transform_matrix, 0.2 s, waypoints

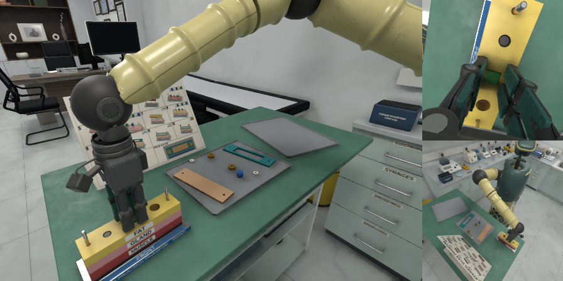R 726 195 104, 0 0 -100, 97 -25 0, 27. Camera 404 385 431, 48 -75 -44, -85 -53 -2
matrix: 0.253 0.967 0.004 0.726 0.967 -0.253 -0.002 0.195 -0.001 0.004 -1.000 0.104; gripper: 0.027

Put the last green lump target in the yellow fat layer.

matrix: 0.255 0.967 0.003 0.726 0.967 -0.255 -0.002 0.195 -0.001 0.004 -1.000 0.104; gripper: 0.030
